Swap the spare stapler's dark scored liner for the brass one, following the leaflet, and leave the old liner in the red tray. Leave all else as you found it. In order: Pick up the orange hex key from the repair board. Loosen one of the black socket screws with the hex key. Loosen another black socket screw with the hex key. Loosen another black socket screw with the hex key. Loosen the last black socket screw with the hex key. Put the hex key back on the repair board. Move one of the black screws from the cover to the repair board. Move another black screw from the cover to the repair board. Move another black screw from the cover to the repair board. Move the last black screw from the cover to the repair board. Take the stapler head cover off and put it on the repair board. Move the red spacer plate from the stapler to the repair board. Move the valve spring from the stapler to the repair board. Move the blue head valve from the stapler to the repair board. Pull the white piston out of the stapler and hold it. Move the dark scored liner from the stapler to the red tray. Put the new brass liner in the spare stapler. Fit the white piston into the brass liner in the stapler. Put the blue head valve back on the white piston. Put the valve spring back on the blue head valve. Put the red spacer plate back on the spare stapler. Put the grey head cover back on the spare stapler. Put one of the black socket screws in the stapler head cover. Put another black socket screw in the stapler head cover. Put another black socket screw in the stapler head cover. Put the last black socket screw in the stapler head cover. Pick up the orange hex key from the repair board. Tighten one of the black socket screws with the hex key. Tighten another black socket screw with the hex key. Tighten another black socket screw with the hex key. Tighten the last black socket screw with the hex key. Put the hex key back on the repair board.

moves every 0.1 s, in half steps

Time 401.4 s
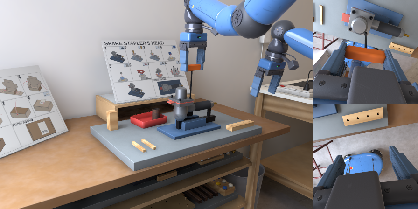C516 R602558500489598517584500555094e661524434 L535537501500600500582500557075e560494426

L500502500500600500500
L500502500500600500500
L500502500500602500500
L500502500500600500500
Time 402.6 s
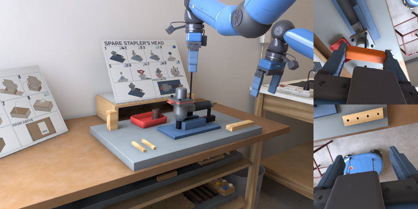C516 R602558500489598517584500555094e661524434 L534537501500600500484500401075e560493426

L500502500500580500500
L500502500500564500500
L500502500500556500500
L500502500500554500500
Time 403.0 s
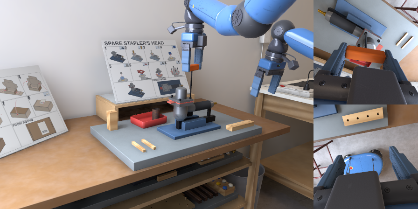C516 R602558500489598517584500555094e661524434 L534537501500600500436500423075e560493426

L500502500500554500500
L500502500500552500500
L500502500500532500500
L500502498500512500500
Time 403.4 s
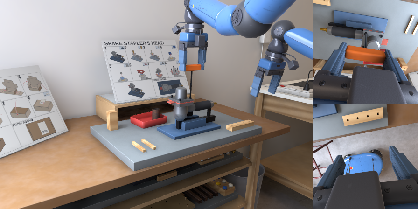C516 R602558500489598517584500555094e661524434 L535537501500600500414500449075e560493427

L500500500500500500500
hold
hold
hold
hold
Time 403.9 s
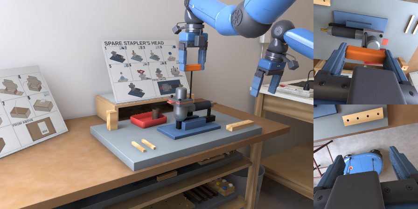C516 R602558500489598517584500555094e661524434 L535537501500600500414500448075e560493427

L500498500500494500500
L500496500500488500500
L500484498500490500500
L500472502500494500500
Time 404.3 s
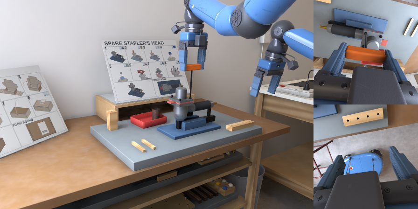C516 R602558500489598517584500555094e661524434 L534536501500600500418500443075e560494426

L500470518500484500500
L499486530500470500500
L492496537500464500500
L480500536500464500500
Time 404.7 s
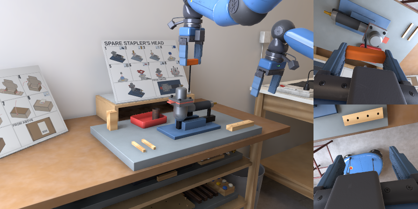C516 R602558500489598517584500555094e661524434 L533533508500600499433500426075e559486432

L469500529500462500500
L464498520502462500500
L461498508502464500500
L459498496500464500500
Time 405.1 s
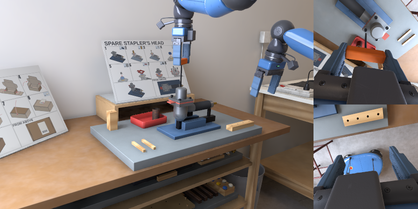C516 R602558500489598517584500555094e661524434 L525533511500600500457500410075e554476437

L462498486500464500500
L466498480500462502500
L473502471500462502500
L482502466500460500500
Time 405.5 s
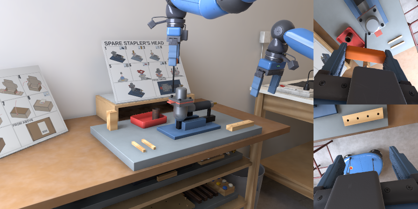C516 R602558500489598517584500555094e661524434 L518533506500600500485500401075e551478434

L492502477500436500500
L499500492500408500500
L502500498500396500500
L502500500500396500500
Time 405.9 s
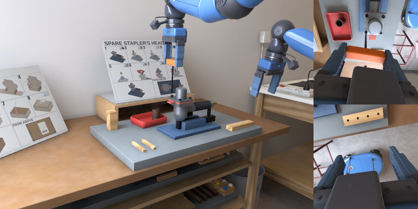C516 R602558500489598517584500555094e661524434 L517533504500600500552500415075e551482432

L500498500500396498500
L500498500500394498500
L500500500500396500500
L502500500500396500500
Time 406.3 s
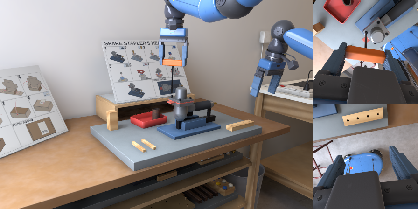C516 R602558500489598517584500555094e661524434 L517533504500600500598500480075e550482432

L502498498500396500500
L502498500500396500500
L502500500500396500500
L500498500500394500500
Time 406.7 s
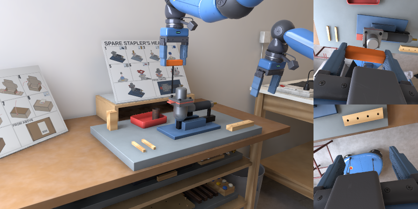C516 R602558500489598517584500555094e661524434 L517533504500600500582500557075e551482432

L500498500500394500500
L500498500500394500500
L500500500502396500500
L500500500502396500500
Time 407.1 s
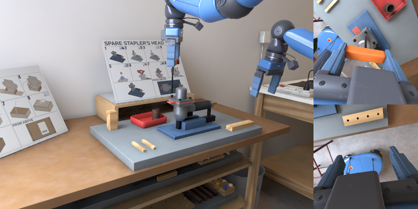C516 R602558500489598517584500555094e661524434 L517533504500600500515500599075e551482432

L500498500500394500500
L500498500500394500500
L502498500500396500500
L500500500500402500500
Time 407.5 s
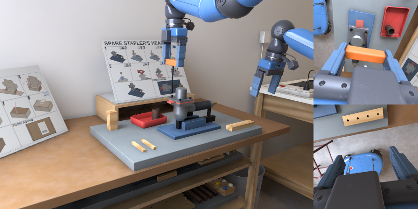C516 R602558500489598517584500555094e661524434 L517533504500600500439500579075e551482432

L500500500500440500500
L500498500500480500500
hold
hold
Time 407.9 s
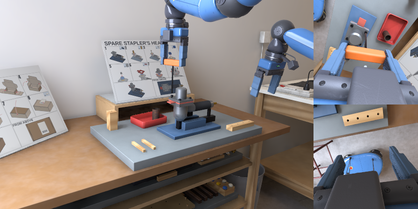C516 R602558500489598517584500555094e661524434 L517533505500600500426500567075e550481432

L502506498502500500500
L502512498
L500512498
L500508500
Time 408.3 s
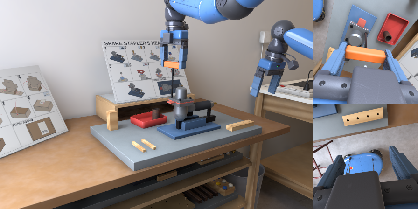C516 R602558500489598517584500555094e661524434 L517536504500600501425500567075e551482431

L500506500
L500506500
hold
hold
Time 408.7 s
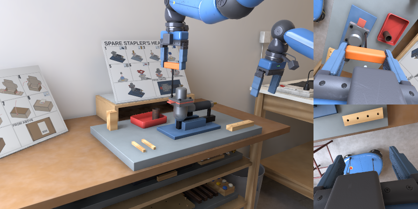C516 R602558500489598517584500555094e661524434 L517536504500600500426500567075e551482432

hold
L500504500500544500500
L500504500500590500500
L500504498500606500500
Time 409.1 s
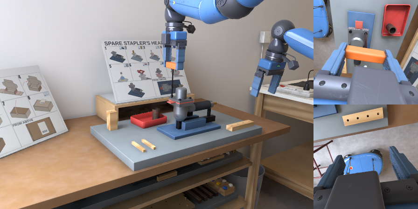C516 R602558500489598517584500555094e661524434 L517536504500600500461500592075e551482432

L500504498500608500500
L500504498500608500500
L500504500500606500500
L500504500500606500500
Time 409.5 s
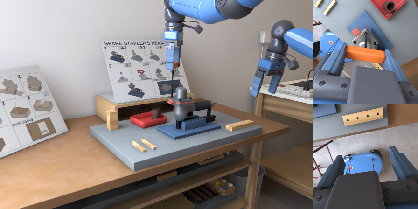C516 R602558500489598517584500555094e661524434 L517536504500600500540500591075e550482431

L502504498500608500500
L502504498500608500500
L500504498498608500500
L500504498498606500500
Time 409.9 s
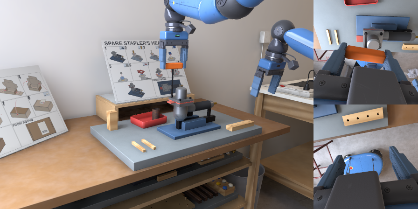C516 R602558500489598517584500555094e661524434 L517536504500600500595500532075e550482431

L500504498500606500500
L500504498500608500500
L500504498498608500500
L500504500498608500500
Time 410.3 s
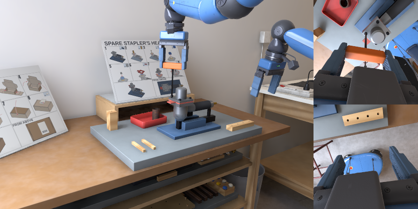C516 R602558500489598517584500555094e661524434 L517536504500600500592500462075e550482432

L500504498500606500500
L500504498500606500500
L500504498500608500500
L500504500500608502500
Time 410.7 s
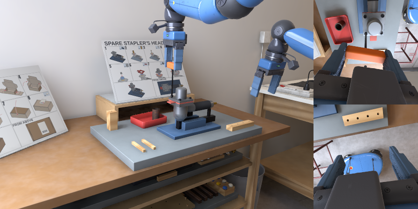C516 R602558500489598517584500555094e661524434 L517536504500600500525500403075e550482432

L500504500498606502500
L500504500498608500500
L500504498500608500500
L500504498500608500500
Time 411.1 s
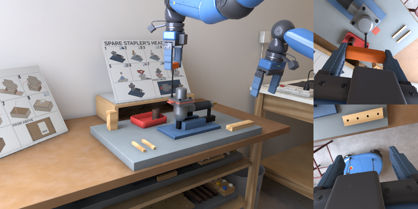C516 R602558500489598517584500555094e661524434 L517536504500600500446500416075e551482432

L500502500500598500500
L500496500500560500500
L500490500500514500500
L500488498500460500500
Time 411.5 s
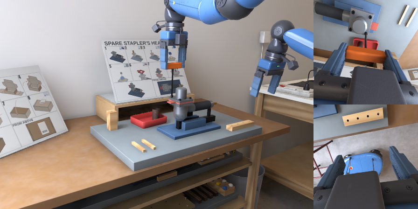C516 R602558500489598517584500555094e661524434 L517536504500600500424500435075e551482431

L500490498500416500500
L502498498500398500500
L500498498500396500500
L500500500500396500500
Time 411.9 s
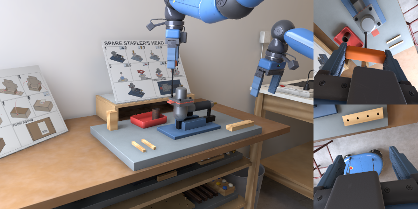C516 R602558500489598517584500555094e661524434 L517535504500600500490500400075e551482431

L500500500500396500500
L500500500500396500500
L502500498500394500500
L502498498500394500500
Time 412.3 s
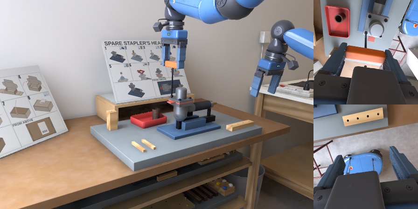C516 R602558500489598517584500555094e661524434 L517535504500600500566500425075e551482431

L502498498500396498500
L500498500500396498500
L500500500500394500500
L500500500500394500500
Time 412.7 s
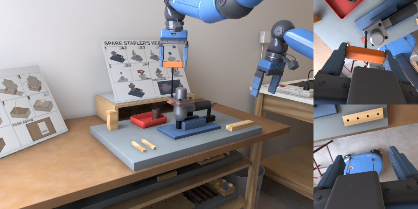C516 R602558500489598517584500555094e661524434 L517535504500600500600500496075e550482432

L502500500500396500500
L502498500500394500500
L502498500500396500500
L500498500500396500500
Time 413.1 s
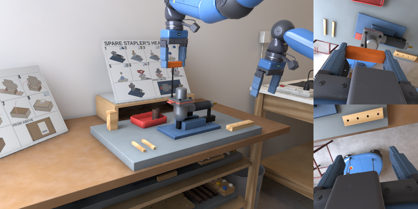C516 R602558500489598517584500555094e661524434 L517535504500600500571500570075e551482432

L500498500500394500500
L500500500502394500500
L500500500502396500500
L500500500500396500500
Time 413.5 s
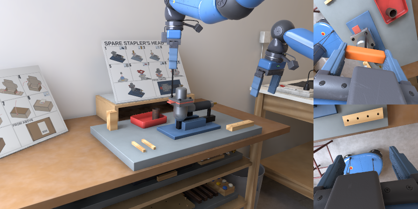C516 R602558500489598517584500555094e661524434 L517535504500600500498500600075e551482431

L500498500500394500500
L502498500500394500500
L500498500500396500500
L500498500502396500500
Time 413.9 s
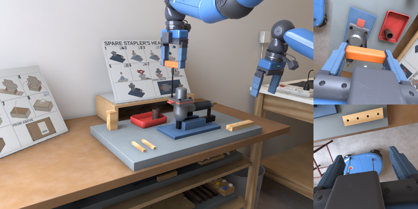C516 R602558500489598517584500555094e661524434 L517535504500600500426500567075e551482432

L500500500502404500500
L500504498500440500500
L500506500
L500508500
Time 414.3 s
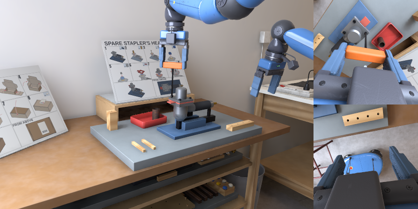C516 R602558500489598517584500555094e661524434 L517536504500600500407500536075e551482431

L500508500500500500500
hold
hold
L500504500500544500500
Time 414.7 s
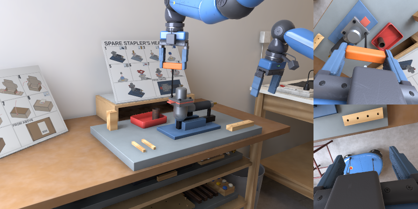C516 R602558500489598517584500555094e661524434 L517536504500600500408500540075e551482432

L500504500500590500500
L500504498500606500500
L502504498500606500500
L502504498500606500500
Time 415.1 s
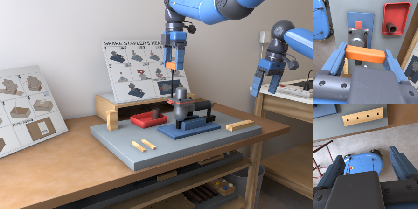C516 R602558500489598517584500555094e661524434 L517536504500600501464499593075e551482431

L500504500500606500500
L500504500498606500500
L500504498500606500500
L500504498500608500500
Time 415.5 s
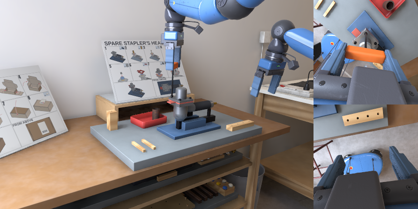C516 R602558500489598517584500555094e661524434 L517536504500600501543499590075e551482431

L500504498498608500500
L500504498498608500500
L500504498500606500500
L500504498500606500500
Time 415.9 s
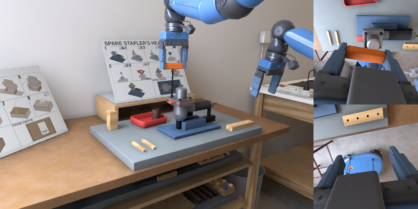C516 R602558500489598517584500555094e661524434 L517536504500600500595500530075e550482431

L500504498500606500500
L500504498498606500500
L500504498498606500500
L500504498500608502500
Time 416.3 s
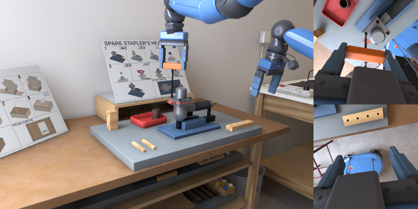C516 R602558500489598517584500555094e661524434 L517536504500600500587500451075e550482432

L500504498500608500500
L500504500498606500500
L500504500498606500500
L500504498500606500500
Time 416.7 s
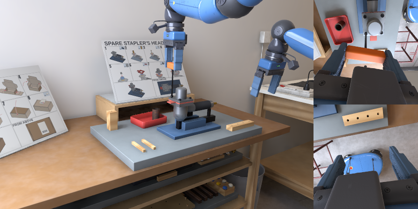C516 R602558500489598517584500555094e661524434 L517536504500600500524500403075e550482432

L500504498500606500500
L500504498500606502500
L500504500500606502500
L500504500498606500500
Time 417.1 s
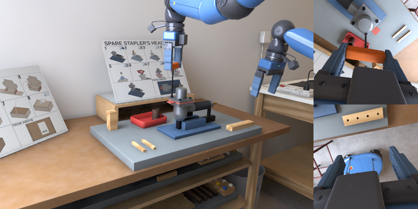C516 R602558500489598517584500555094e661524434 L517536504499600500446500416075e551482431

L500502500498598500500
L500496498500562500500
L500490498500514500500
L500488498500458500500
